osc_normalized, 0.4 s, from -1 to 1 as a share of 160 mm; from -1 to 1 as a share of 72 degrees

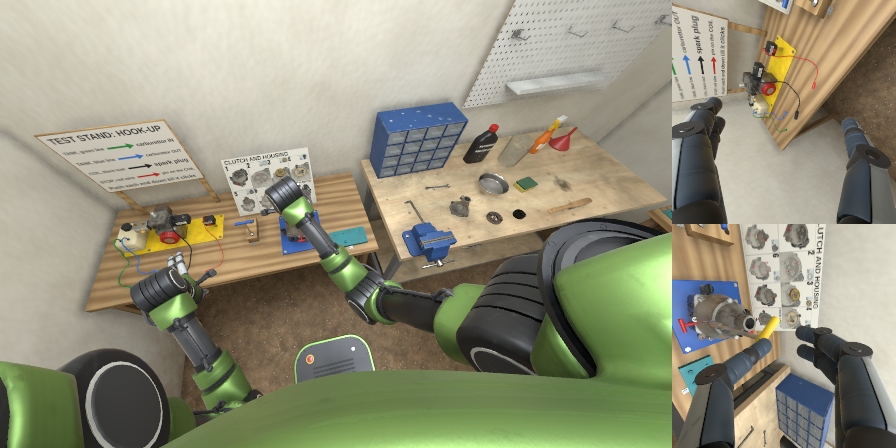R 625 55 1195, 80 8 -59, 59 6 81, 26, tips 0 -22 145, 12 21 146, -12 21 146. L 425 386 1148, 69 33 -65, -58 -28 -76, 126, tips 0 75 145, 12 -74 147, -12 -74 147. Base. Head -12 58. Camera 99 -13 1834, 52 -11 -85, -21 -98 0

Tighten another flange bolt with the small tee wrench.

[0.014, -0.109, 0.000, -0.001, 0.006, 0.634, 0.59, 0.000, 0.000, 0.000, 0.000, 0.000, 0.000, 0.000, 0.000, 0.000, -0.001, -0.003, 0.001, 0.000, 0.000, 0.000, -1.00, 0.000, 0.000, 0.000, 0.000, 0.000, 0.000, 0.000, 0.000, 0.000, 0.000, 0.000, 0.000, 0.000, 0.000]
